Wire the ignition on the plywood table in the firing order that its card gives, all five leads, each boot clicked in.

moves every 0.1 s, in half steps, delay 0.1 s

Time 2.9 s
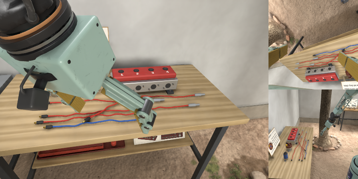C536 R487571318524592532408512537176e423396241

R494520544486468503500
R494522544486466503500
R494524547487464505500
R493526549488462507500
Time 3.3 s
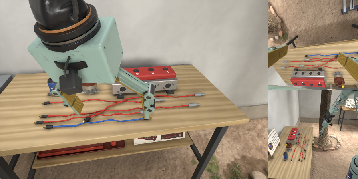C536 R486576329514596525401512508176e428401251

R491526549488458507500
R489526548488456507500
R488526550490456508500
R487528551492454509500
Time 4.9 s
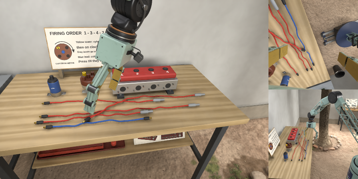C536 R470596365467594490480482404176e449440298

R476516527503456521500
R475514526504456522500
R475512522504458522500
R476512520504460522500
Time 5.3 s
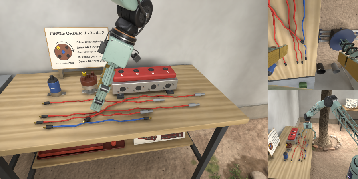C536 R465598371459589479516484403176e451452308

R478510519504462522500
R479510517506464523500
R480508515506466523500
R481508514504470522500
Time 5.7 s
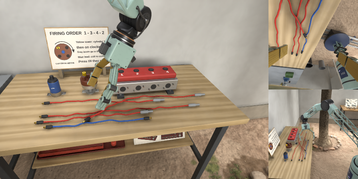C536 R460600374453583470545493411176e452463315

R483506510503472521500
R484504509504474519500
R486506510504476519500
R485504507503478517500
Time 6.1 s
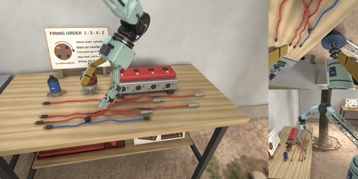C536 R457601377449577462562503422176e452473321

R488504507503480517500
R489502505503482514500
R492504504503486514500
R491502503501488513500
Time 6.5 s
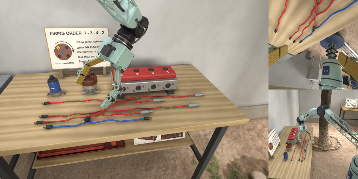C536 R454601378447573456572512432176e452480325

R494500501500490510500
R496502502500492507500
R497500501501496506500
R499500502501498503500
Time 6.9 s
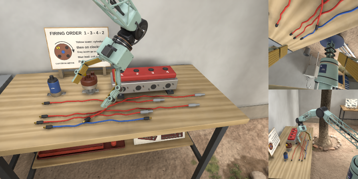C536 R453601378445570454575517437176e452483327

hold
hold
hold
hold
R497514501498500499460
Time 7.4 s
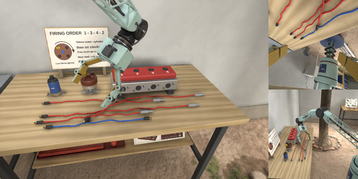C536 R453601379445570453576517437176e452484327

R493526503498500496460
R492534504496500495460
R493530503495500494460
R495532504495502494460
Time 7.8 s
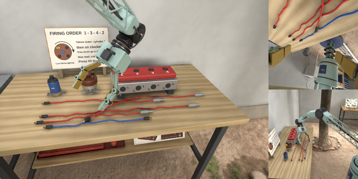C536 R452607379447570451576513436145e451488330

R492530504496502492460
R492530504496502492460
R492530504496500492460
R495532504496500492460
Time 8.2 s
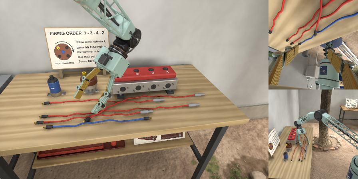C536 R451614380450570449576506435097e449492332

R495530504495500494460
R495530504495502494460
R493530503496500495465
R494516501499500497500
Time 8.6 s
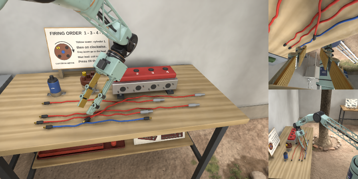C536 R450620381453570447575501434039e447498335

hold
hold
hold
R502518501501500498500
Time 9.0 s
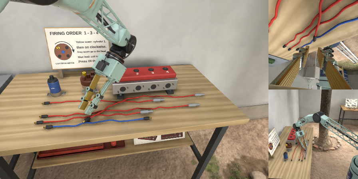C536 R449621381453571447575501434033e447498335

R502536501502502497500
R502548501
R503548499
R502542501501500498500
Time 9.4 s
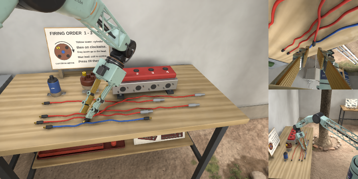C536 R450630381454571448575500434033e448503336

R500530500
R500514500
hold
hold
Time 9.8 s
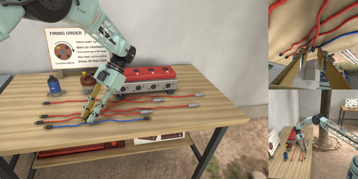C536 R450634381454572448575500434033e448506337

R500500500501500498467
hold
hold
hold
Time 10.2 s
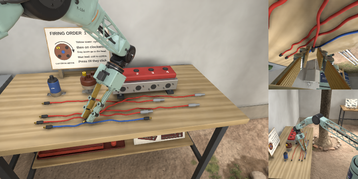C536 R450634381454572448575500434016e448505337

hold
hold
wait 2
R500478500
R500458500501500498500
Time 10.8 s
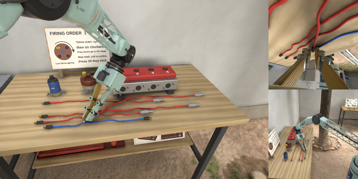C536 R450632381454572448575500434014e448504337

R498456503508500488500
R495472507515500479500
R495482507519500469500
R497486508522498464500
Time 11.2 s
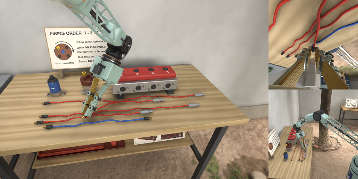C536 R449626382463581454574496433014e442487333

R495486511523498463500
R494484513523496463500
R493484514523496463500
R491482516523496463500
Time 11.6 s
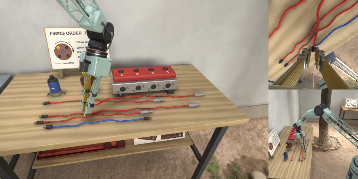C536 R448624384486594468573488433014e430466327

R490482518523496463500
R489480519523494463500
R487480523522492464500
R487478525522492464500
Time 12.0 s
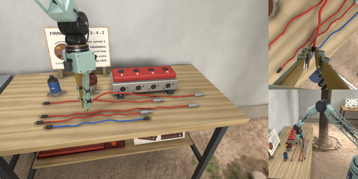C536 R446620388511598484571481433014e416452322

R486476527524492465500
R486472531524492465500
R482470536523492467500
R483470539521490469500
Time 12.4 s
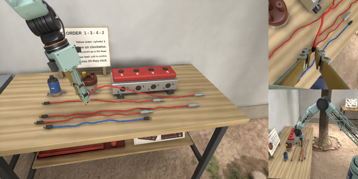C536 R443614395536593503570475433014e403444319

R485468543523490470500
R484466548525488471500
R482464558526486472500
R483460568528486473500
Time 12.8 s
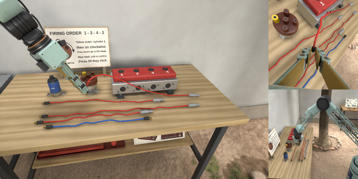C536 R440608404549585520571474435014e392441318

R485458579529484479500
R486458592533480484500
R491462598534480492500
R497472597535482502500
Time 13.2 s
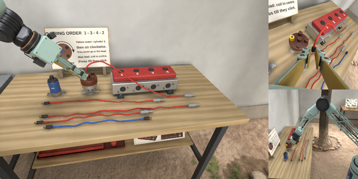C536 R436599422554573541576479438014e388441318

R502482589532482510500
R506494577529484515500
R510506563522488517500
R516518547514492512500
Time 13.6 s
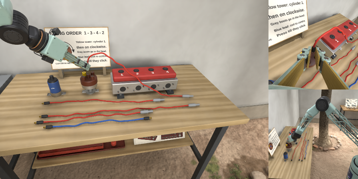C536 R437598437544569558581497442014e393444320

R521524534
R514516519
hold
hold
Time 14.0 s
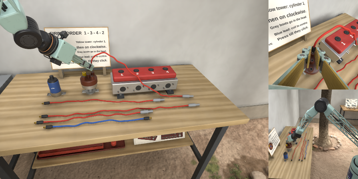C536 R439602442541568561583500444014e397448323

hold
hold
hold
hold
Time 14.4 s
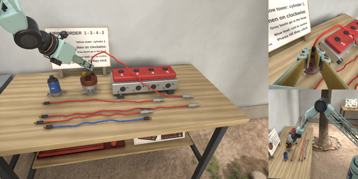C536 R439602442541568561583500444014e397448323

hold
hold
R500508500
R501518498
R502524501
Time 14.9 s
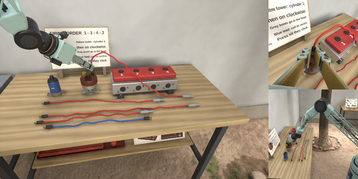C536 R439603442541568561583500444014e397449323

R500522500
R500512500
hold
hold
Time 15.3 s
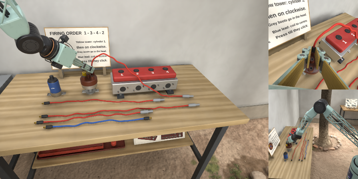C536 R439606442541568561583500444014e397450325

hold
R500510500
R500518500
R500524500
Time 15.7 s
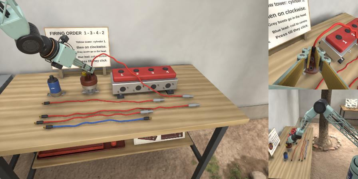C536 R439606442542567562583500444014e397451325

R502528501
R502524501
R502518501
R502508501
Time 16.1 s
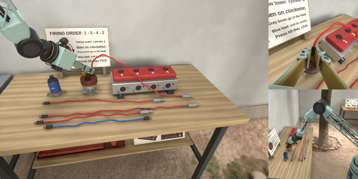C536 R439607442542567562583500444014e397452326

R500498500
R500496500
hold
hold
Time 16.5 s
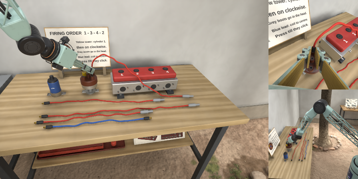C536 R439607442541569560583500444014e397451325

R500496500
hold
hold
hold
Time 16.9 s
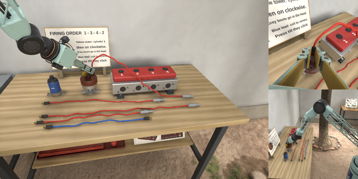C536 R439607442541570559583499444014e397451325

hold
R500498500501500498510
hold
R500498500497500501500
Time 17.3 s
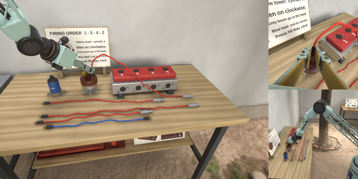C536 R439607442542567561583500444020e397451325

hold
hold
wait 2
R490482483
R481464468498498499500
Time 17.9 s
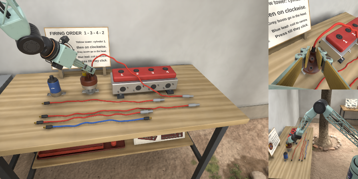C536 R439607441541568561583500444024e397450324

R485458461493490493500
R499476466484482484500
R512490472480478479500
R517490478479476478500
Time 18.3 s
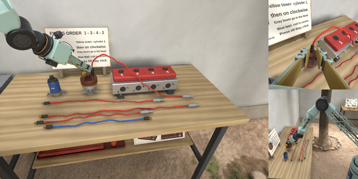C536 R437600434541569560587490453024e396442318

R525496481477478480500
R531498480477478480500
R534498479477478480500
R538498480476478479500
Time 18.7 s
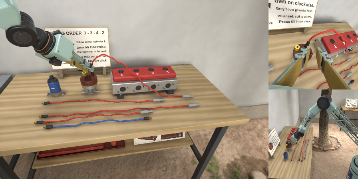C536 R443598430542571557591470471024e399440316

R542500481476478479500
R547502481476478479500
R554502481476478479500
R558504482476478481500
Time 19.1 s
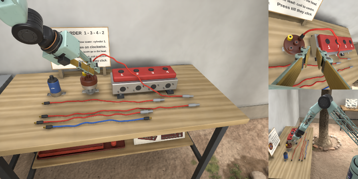C536 R452598426544574551588453494024e404440315

R565506484476478481500
R568506486475478480503
R574508488473478479500
R577508487475480480500
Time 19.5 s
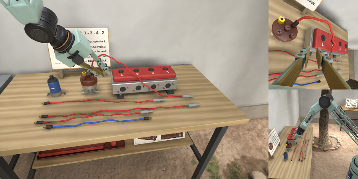C536 R466600423546576545579442518024e412441315

R582510490475480480500
R585510493475478480500
R590512496475478480500
R593514496475478480500
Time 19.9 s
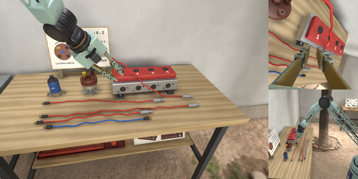C536 R484602420550578538567438541027e421446316

R597516501475478480500
R600514503475478480503
R601514504475478480500
R605516506475478480500
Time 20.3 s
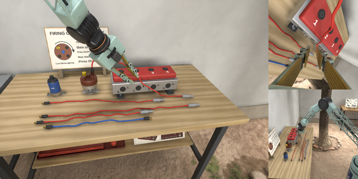C536 R504605420554578532550440563027e431454319

R607518510474478482500
R609518511474478482500
R607518513475478480500
R606518515475476480500
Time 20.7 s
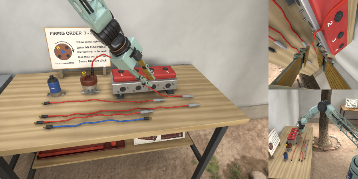C536 R527609422558578524532451581030e442466322

R604518518476476481500
R602520517476476481500
R600520517475476483500
R596520519475476483500
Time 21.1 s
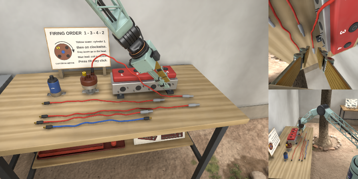C536 R548614425561577519513466593030e453481325

R590518518476476481500
R582518518476474481500
R571516517475474483500
R563516514477476484500
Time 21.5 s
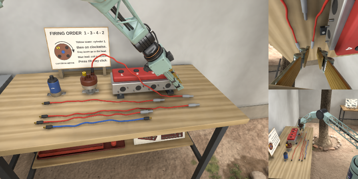C536 R566618429565575516493485599030e461497328

R547516513481480485500
R534514511486484488500
R519508508
R508502503
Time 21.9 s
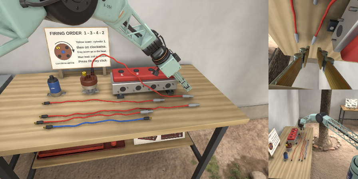C536 R575621431567573514480500598030e464506329

hold
hold
R499520502499498497500
R499538502
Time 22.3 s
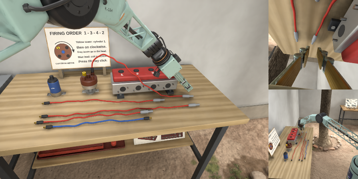C536 R575621431569571515479500598030e464507329

R501554503
R502552501501500498500
R500546500
R500532500
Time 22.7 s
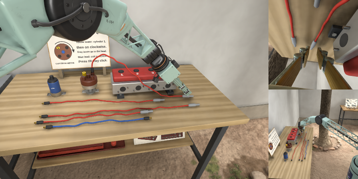C536 R576633431569571515479500598030e464514331

R497516501
hold
R500500500
R500500500500500500470
